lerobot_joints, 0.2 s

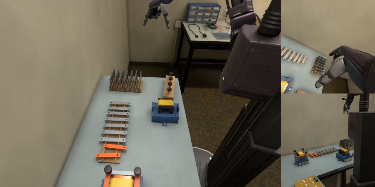R joints 154 25 -117 113 108 -67 79, 422 -24 454, 0 0 -100, 100 0 0, 60, tips 13 -11 103, 13 88 104, 5 36 63, -8 33 56, -18 32 50. Torso joints 745. Base. Camera 254 613 662, 26 -71 -66, -94 -35 1
{"j1.pos": 153.8, "j2.pos": 25.0, "j3.pos": -117.4, "j4.pos": 113.2, "j5.pos": 107.6, "j6.pos": -67.4, "j7.pos": 78.9, "grip.pos": 74, "thumb_x.pos": 12.7, "thumb_y.pos": -10.6, "thumb_z.pos": 103.2, "index_x.pos": 13.3, "index_y.pos": 87.7, "index_z.pos": 104.3, "middle_x.pos": 4.8, "middle_y.pos": 36.2, "middle_z.pos": 63.0, "ring_x.pos": -8.5, "ring_y.pos": 33.4, "ring_z.pos": 55.7, "little_x.pos": -18.3, "little_y.pos": 32.4, "little_z.pos": 50.1, "t1.pos": 744.7, "forward.pos": 0.0, "left.pos": 0.0, "turn_left.pos": 0.0}

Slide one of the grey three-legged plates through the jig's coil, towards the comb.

{"j1.pos": 152.3, "j2.pos": 27.5, "j3.pos": -116.6, "j4.pos": 113.4, "j5.pos": 105.7, "j6.pos": -67.4, "j7.pos": 68.8, "grip.pos": 53, "thumb_x.pos": 12.7, "thumb_y.pos": 1.4, "thumb_z.pos": 104.2, "index_x.pos": 12.3, "index_y.pos": 75.7, "index_z.pos": 105.3, "middle_x.pos": 4.7, "middle_y.pos": 36.2, "middle_z.pos": 62.9, "ring_x.pos": -8.5, "ring_y.pos": 33.2, "ring_z.pos": 55.7, "little_x.pos": -18.1, "little_y.pos": 32.4, "little_z.pos": 50.1, "t1.pos": 744.7, "forward.pos": 0.0, "left.pos": -0.3, "turn_left.pos": 0.0}
